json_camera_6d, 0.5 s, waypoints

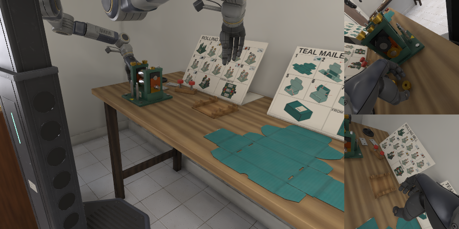R 183 -190 827, 0 91 41, 27 -39 88, 44, tips 15 17 124, 22 76 126, 4 76 126, -13 76 121, -27 78 109. L -213 -175 1310, -1 91 41, -63 -32 71, 35, tips 15 -22 124, 24 -71 125, 6 -72 125, -10 -40 66, -21 -39 59. Base. Camera 411, 0 -91 -41
{"right": {"position": [0.183, -0.190, 0.827], "rotation": [-0.962, -0.113, 0.247, 0.272, -0.394, 0.878], "gripper": 0.044, "thumb": [0.015, 0.017, 0.124], "index": [0.022, 0.076, 0.126], "middle": [0.004, 0.076, 0.126], "ring": [-0.013, 0.076, 0.121], "little": [-0.027, 0.078, 0.109]}, "left": {"position": [-0.213, -0.175, 1.310], "rotation": [-0.778, 0.252, -0.575, -0.628, -0.320, 0.709], "gripper": 0.035, "thumb": [0.015, -0.022, 0.124], "index": [0.024, -0.071, 0.125], "middle": [0.006, -0.072, 0.125], "ring": [-0.010, -0.040, 0.066], "little": [-0.021, -0.039, 0.059]}, "base": [0.000, 0.000, 0.000]}

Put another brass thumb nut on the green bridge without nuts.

{"right": {"position": [0.183, -0.190, 0.827], "rotation": [-0.962, -0.113, 0.247, 0.271, -0.394, 0.878], "gripper": 0.044, "thumb": [0.015, 0.017, 0.124], "index": [0.021, 0.077, 0.126], "middle": [0.004, 0.076, 0.126], "ring": [-0.013, 0.076, 0.121], "little": [-0.027, 0.078, 0.109]}, "left": {"position": [-0.213, -0.160, 1.317], "rotation": [-0.778, 0.259, -0.572, -0.628, -0.325, 0.707], "gripper": 0.035, "thumb": [0.015, -0.021, 0.124], "index": [0.024, -0.071, 0.125], "middle": [0.006, -0.072, 0.125], "ring": [-0.010, -0.040, 0.065], "little": [-0.021, -0.039, 0.059]}, "base": [0.000, 0.000, 0.000]}
